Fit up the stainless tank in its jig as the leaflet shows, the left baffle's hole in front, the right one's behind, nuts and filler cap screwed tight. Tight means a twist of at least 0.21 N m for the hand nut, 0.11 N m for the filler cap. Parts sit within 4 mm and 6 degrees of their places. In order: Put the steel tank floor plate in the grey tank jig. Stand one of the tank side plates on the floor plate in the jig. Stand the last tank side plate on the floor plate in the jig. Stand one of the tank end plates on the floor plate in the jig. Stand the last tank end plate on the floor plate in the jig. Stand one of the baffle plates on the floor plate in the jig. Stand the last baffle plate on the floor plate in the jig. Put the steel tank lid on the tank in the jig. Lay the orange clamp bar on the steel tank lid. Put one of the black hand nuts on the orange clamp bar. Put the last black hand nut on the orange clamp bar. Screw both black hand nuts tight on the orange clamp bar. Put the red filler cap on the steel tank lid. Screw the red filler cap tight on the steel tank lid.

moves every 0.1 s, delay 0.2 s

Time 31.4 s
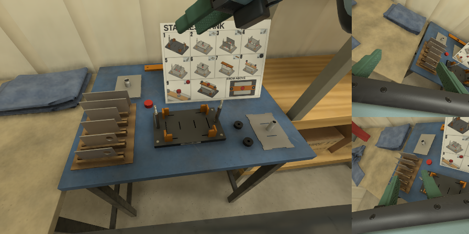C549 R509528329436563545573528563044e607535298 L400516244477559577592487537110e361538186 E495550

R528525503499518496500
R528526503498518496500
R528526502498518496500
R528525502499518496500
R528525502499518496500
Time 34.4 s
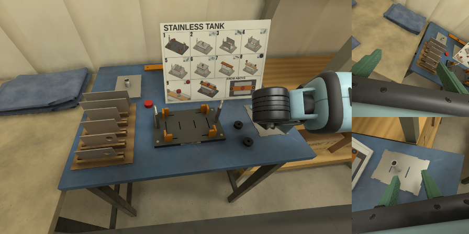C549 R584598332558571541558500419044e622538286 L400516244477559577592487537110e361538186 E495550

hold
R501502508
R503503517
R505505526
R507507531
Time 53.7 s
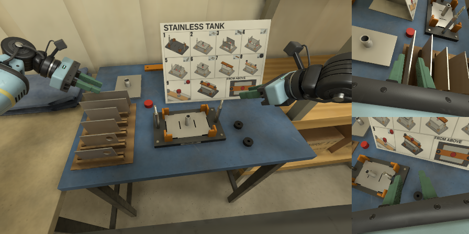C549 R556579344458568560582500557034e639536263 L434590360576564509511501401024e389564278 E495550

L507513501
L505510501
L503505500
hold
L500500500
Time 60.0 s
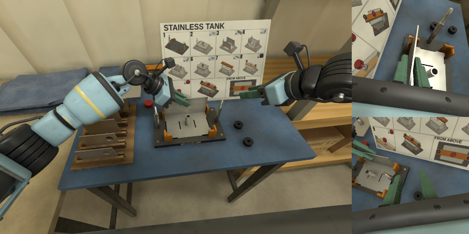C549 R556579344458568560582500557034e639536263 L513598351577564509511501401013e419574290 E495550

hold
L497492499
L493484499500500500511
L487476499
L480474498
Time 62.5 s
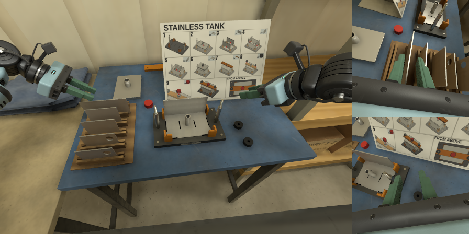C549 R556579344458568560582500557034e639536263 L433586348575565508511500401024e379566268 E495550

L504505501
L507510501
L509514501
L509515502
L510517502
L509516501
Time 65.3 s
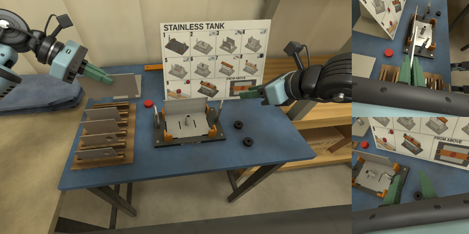C549 R556579344458568560582500557034e639536263 L457568344575565509511501401003e383561274 E495550

L549486484
L549487484
L548486484
L549488483
L549494483
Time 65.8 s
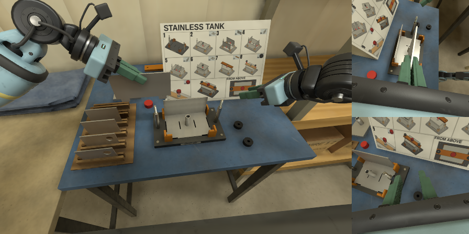C549 R556579344458568560582500557034e639536263 L483561335575565509511501401003e391559282 E495550

L548503484
L543517486
L536529489
L523540492
L512544495
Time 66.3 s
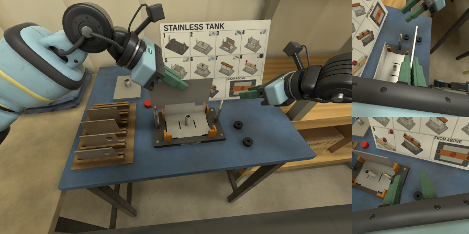C549 R556579344458568560582500557034e639536263 L509562326575565509511501401003e405558290 E495550

L505541498
L501534499
L499525500
L499517500
L500508500
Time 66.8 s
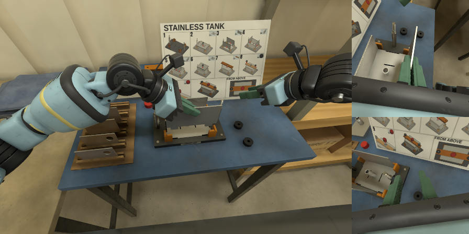C549 R556579344458568560582500557034e639536263 L517583324576565509511501401003e408570287 E495550

hold
hold
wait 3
L499499499
hold
hold
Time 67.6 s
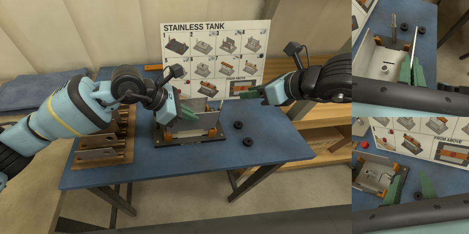C549 R556579344458568560582500557034e639536263 L517588324576565509511501401003e408572286 E495550

hold
L500500499
L499503499
L499505499
L500505499
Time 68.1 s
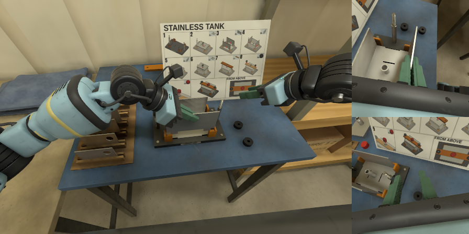C549 R556579344458568560582500557034e639536263 L516588324576565509511501401003e407573286 E495550

L500504499
L500504499
L500505500
L500506499
L500505499
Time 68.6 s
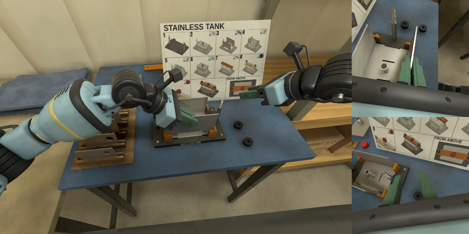C549 R556579344458568560582500557034e639536263 L516591324576565509511501401003e407574286 E495550

L500504499
L500504499
L500504499
L500505499
L500505499
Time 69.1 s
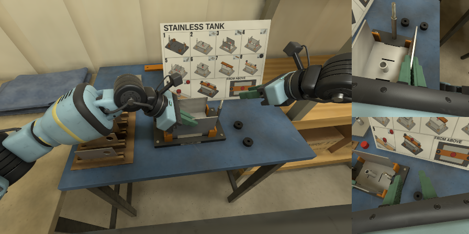C549 R556579344458568560582500557034e639536263 L516594324576565509511501401003e407576285 E495550

L500505499
L500505499e498499500
L500505499
L499504499
L499503499
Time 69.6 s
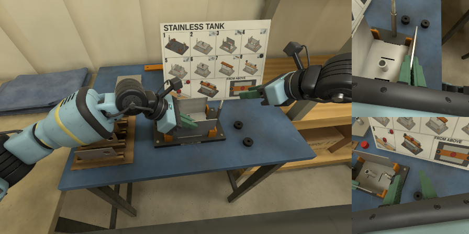C549 R556579344458568560582500557034e639536263 L516597323576565509511501401003e407576284 E495550

hold
hold
L500499500500500500500
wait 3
L500500500500500500514
L500500500500500500510
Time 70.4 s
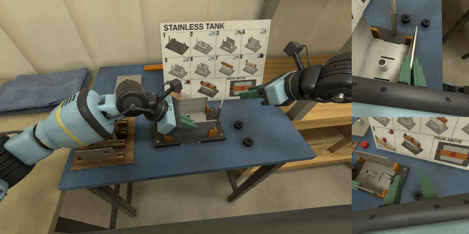C549 R556579344458568560582500557034e639536263 L516597324576565509511502401003e407577284 E495550

hold
hold
hold
hold
hold
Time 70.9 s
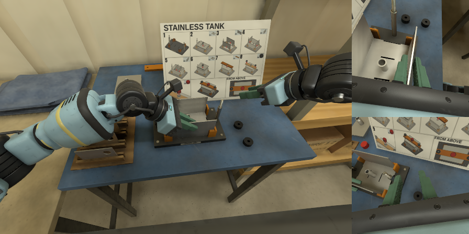C549 R556579344458568560582500557034e639536263 L516597324576565509511502401013e407577284 E495550

hold
L499500500
hold
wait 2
R500491500 L496494499
R497483500500499500490 L492488499
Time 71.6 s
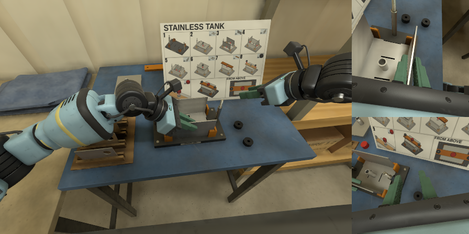C549 R556579344458568560582500557034e639536263 L516597324576565509511502401013e407577284 E495550

R485481498500496500500 L485481499500499500500
R472484496500492499500 L478479499500497500500
R458492495499489499500 L467480501500494499500
R449501493499486500500e479490532 L458482503500492499500
R444506492500484500500e474490534 L453484504500490499500
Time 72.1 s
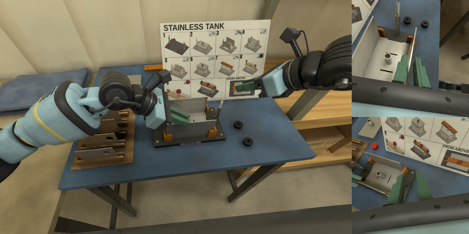C549 R548571343454568557577499564024e637533266 L508589323575564512515502401013e401573283 E495550

R444505492500484500500e472490534 L452483504500489499500
R444505492500484500500 L452483504500489499500
R444505492500484499500 L451483504500489500500
R444505491500484499500 L452483504500489500500
R444505491500485500500e461498529 L452483504501489499500
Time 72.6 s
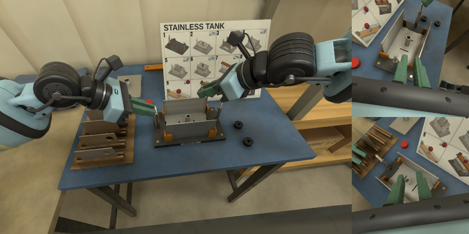C549 R517574339440569540555500583024e623528284 L483580325573563527534501406013e382568271 E495550

R445505491500485500500e457498527 L451483504501489499500
R445505491500484500500e455502525 L451483504501489499500
R445505491500484500500e456506522 L452483504500490499500
R446505491500484500500e453510520 L451483504500490499500
R446505491500484500500e452512517 L451483504500489499500
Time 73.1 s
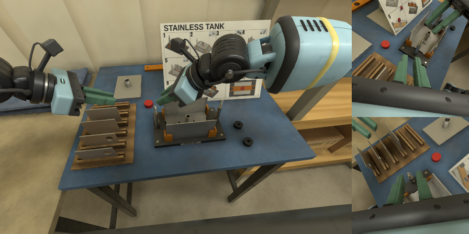C549 R487577334431570521528499596024e600528300 L456571328567561542553502415013e368561255 E495550

R446505491500485500500 L451483503501489499500
R447504492500485500500 L453483503501489499500
R450505492500486500500 L456485503500490499500
R457507493500488500500 L463487503500492500500
R466509495500491500500 L469489503500493500500
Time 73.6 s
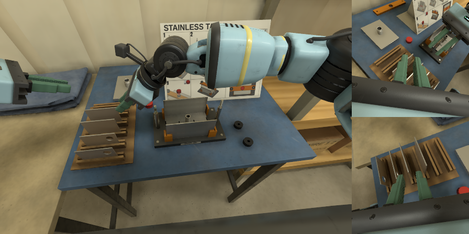C549 R458580329429570500499500600024e574535309 L430562330558560555569501427013e359552238 E495550

R478511497500495500500 L478492502500495500500
R488511498 L485495501500496500500
R495508499 L492497500
hold
hold
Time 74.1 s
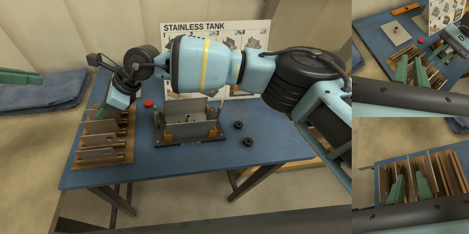C549 R444585327430570491488500599024e556543309 L417557331552560561576501435013e357548231 E495550

hold
R498505501
R495511500
R492515499
R491516499
R491517499
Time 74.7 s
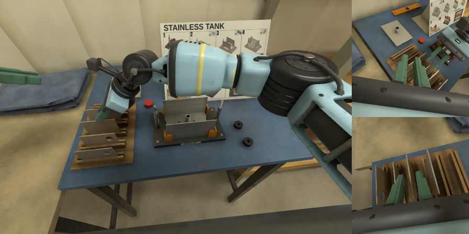C549 R442588327429570492488500599024e555544309 L417557331552560561576501435013e357548230 E495550

R491516499
R493514499
R495510500
R497506500
hold
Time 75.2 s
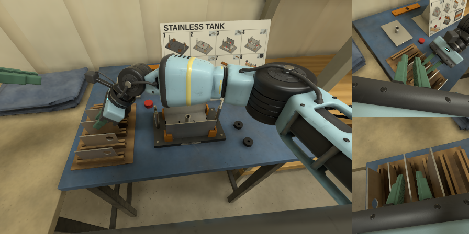C549 R438596327429570492488500599024e550549308 L417557331552560561576501435013e357548230 E495550

hold
R500499500500500500476
hold
hold
hold
hold
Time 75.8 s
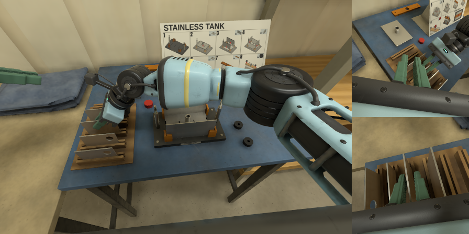C549 R437597327429570492488500599010e549550308 L417557331552560561576501435013e357548230 E495550

hold
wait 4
R499492500
R499482500
R500471500
R502466501500501500500
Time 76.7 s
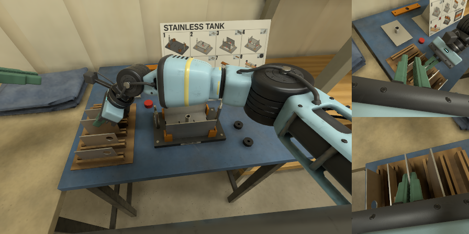C549 R437595327429570492488500599003e549550308 L417557330552560561576501435013e357548230 E495550

R508458502500503500500e510470502
R516455503500506500500
R528461505500511500500
R538471507500515500500
R543479509500518500500
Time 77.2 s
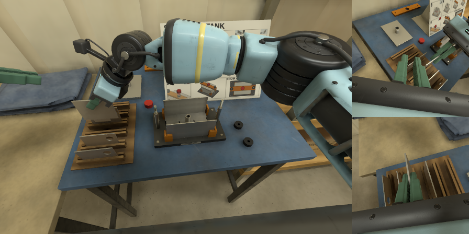C549 R442575328429570497495500600003e554536309 L417557331552560561576501435013e357548230 E495550

R544485509500518500500
R545489508500518500500
R545489508499519500500
R545488508499519500500e535476485
R546488509500518500500e534479484 Le499497499
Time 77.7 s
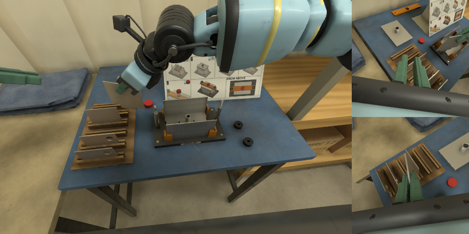C549 R466565332432570520528500596003e576520306 L417557331552560561576501435013e357548230 E495550

R546489508500518500500e533483483
R546488508500519500500
R546489508500519500500
R546489508500519499500
R546489508499519499500e526493482
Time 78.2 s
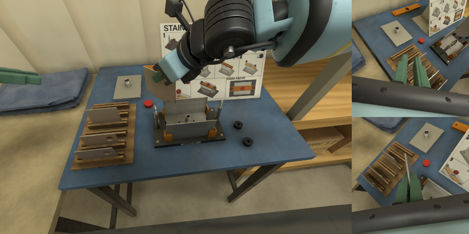C549 R490559336442570543560500580003e595510297 L417557331552560561576501435013e357547230 E495550

R546490508499518500500e526494481
R547497508500518500500e526499482
R546506507500518500500e523504485
R537522505500515500500e517512493
R525534504500510499500e511516500
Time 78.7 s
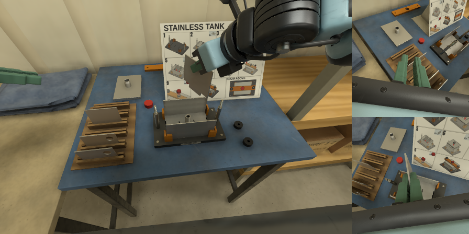C549 R516555340460570559583501555003e610507287 L417557331552560561576501435013e357547230 E495550

R513538502500505499500e505518505
R505533501500502500500e500517507
R501524500e499513506
R500517499e499508504
R500509499
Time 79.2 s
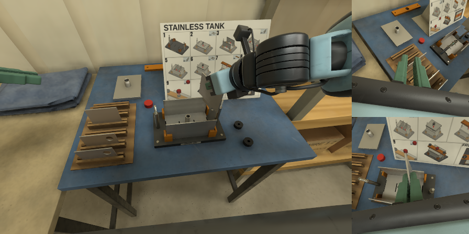C549 R526572342469570564590500544003e615515287 L417557331552560561576501435013e357547230 E495550

hold
hold
hold
R500503499
R500507499
R500510499500502500500
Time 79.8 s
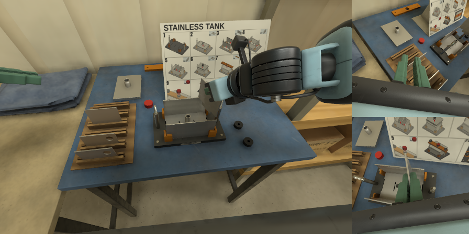C549 R526576342469570564590500544003e615518288 L417557331552560561576501435013e357547230 E495550

R501509500500503500500
R503507501500506500500
R506506501500509500500
R506506501500511500500
R506507501500511500500
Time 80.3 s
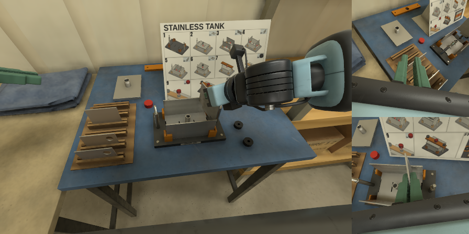C549 R526580342473570566593500538003e614520290 L417557330552560561576501435013e357547230 E495550

R506507501500511500500e492500506
R506507500500511500500e489501507
R506508500500510499500e490502507
R505508501500508500500e493502505
R503512500500504500500
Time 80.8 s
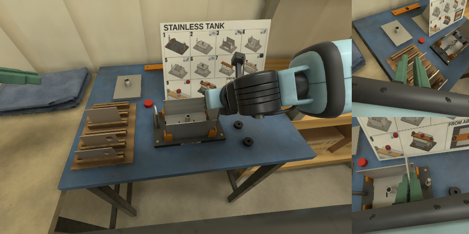C549 R530585342487571570598500518003e610522293 L417557331552560561576501435013e357548230 E495550

R501512500
R500513499500501500500
R500513499
R500508500
hold
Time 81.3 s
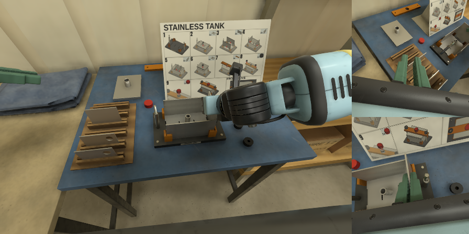C549 R531591342492571570599500512003e607525296 L417557330552560561576501435013e357547230 E495550

hold
L500500500
hold
R500502500
R500504500
R500505499
R500505499
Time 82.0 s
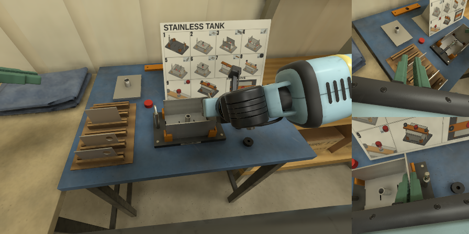C549 R531593342492571570599500512003e607527296 L417557330552560561576501435013e357547230 E495550

R500506500
R500506500
R500505499
R500504499
R500503499
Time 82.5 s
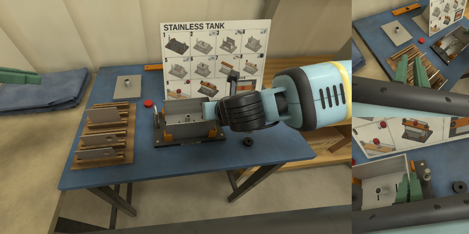C549 R531596342492571570599500512003e607529297 L417557330552560561576501435013e357547230 E495550

hold
hold
R500501500500500500514
R500501500500500500510
hold
hold
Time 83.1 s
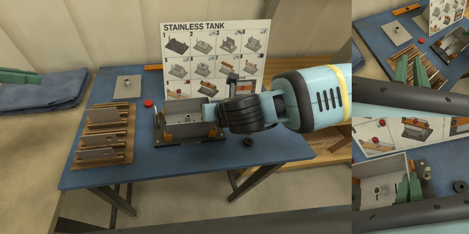C549 R531597342492570570599500512005e607530297 L417557330552560561576501435013e357547230 E495550

hold
hold
hold
Re504506499
Re508518498
R500500500e508527498
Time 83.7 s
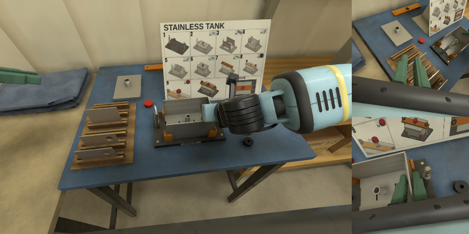C549 R531597342491571570599500512013e607530297 L417557330552560561576501435013e357547230 E495550

Re508530497
Re508529496
Re506529495
Re505530495
Re502529495
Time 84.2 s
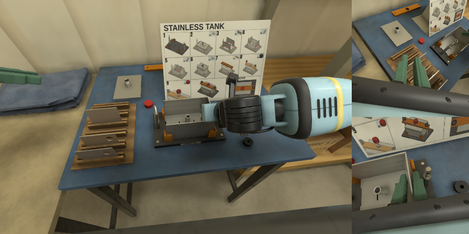C549 R531598342492571570599500512013e610543296 L417557331552560561576501435013e357547230 E495550

Re502529494
R499500500e501529494
Re499528494
Re498529493
Re497529492
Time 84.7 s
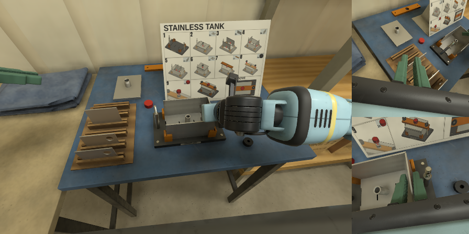C549 R531598342492571570599500512013e612559293 L417557331552560561576501435013e357547230 E495550

Re496529491
Re496521494
hold
R500500500
hold
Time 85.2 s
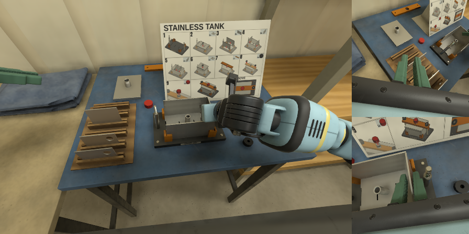C549 R531598342492571570599500512013e610573289 L417557331552560561576501435013e357547230 E495550

hold
R500492498
R500482497
R500473495500499500500
R498467494500498500511
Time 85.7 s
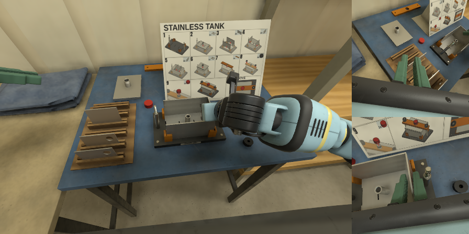C549 R531595342492570571599500512013e609573289 L417557331552560561576501435013e357547230 E495550

R490462494500495501500
R480461494500490501500
R472475496500486500500
R467490500501483500500
R464499502501481501500
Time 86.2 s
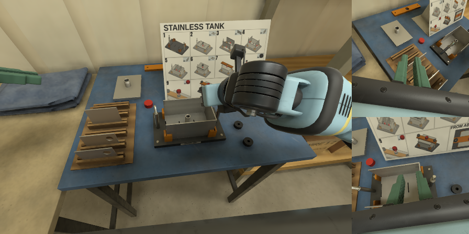C549 R525577339483570569597501523024e607566294 L417557331552560561576501435013e357547230 E495550

R463502501501481502500
R463503501501482502500e489501505
R463503501501481501500
R464502501501481501500
R465503500500481501500
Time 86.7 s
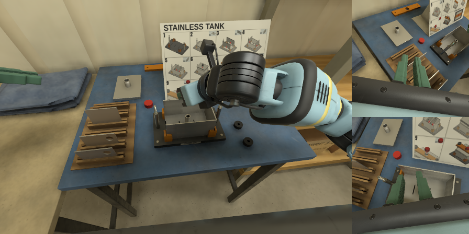C549 R505577340460569561584501554024e600566298 L417557331552560561576501435013e357547230 E495550

R465502500500481501500
R465502500501482501500
R464503500501482501500
R464503500501481502500
R465503500501481502500
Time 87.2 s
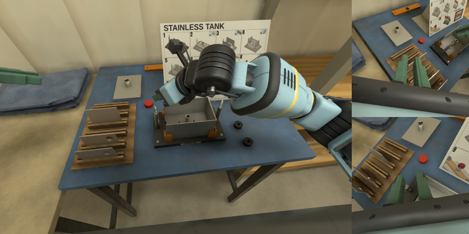C549 R486578340441568543560502580024e591566302 L417557331552560561576501435013e357547230 E495550

R466503499501482501500
R466502499501482501500
R466502499501481501500
R466502500501481501500
R466502500501482501500
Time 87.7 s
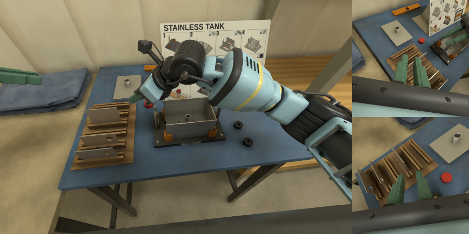C549 R467580340428566521529501596024e578566305 L417557331552560561576501435013e357547230 E495550

R468502499501482501500
R470503499501483501500
R473505499501486501500
R477508499501489501500
R484510499500494500500
